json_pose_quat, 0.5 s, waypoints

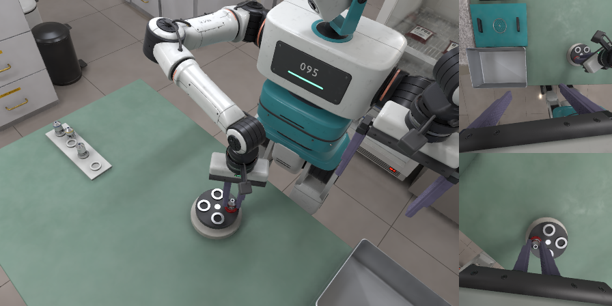R 429 4 78, 0 0 -100, 51 -86 0, 22. L 372 260 333, 0 0 -100, 0 -100 0, 128. Base. Camera 830 198 824, -55 -31 -78, -59 80 10
{"right": {"position": [0.429, 0.004, 0.078], "rotation": [0.001, 0.965, 0.263, 0.001], "gripper": 0.022}, "left": {"position": [0.372, 0.260, 0.333], "rotation": [0.000, 1.000, 0.000, 0.000], "gripper": 0.128}, "base": [0.000, 0.000, 0.000]}

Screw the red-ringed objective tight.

{"right": {"position": [0.430, 0.003, 0.079], "rotation": [0.001, 0.999, -0.041, 0.001], "gripper": 0.000}, "left": {"position": [0.373, 0.260, 0.332], "rotation": [0.000, 1.000, 0.000, 0.001]}, "base": [-0.001, 0.000, 0.000]}
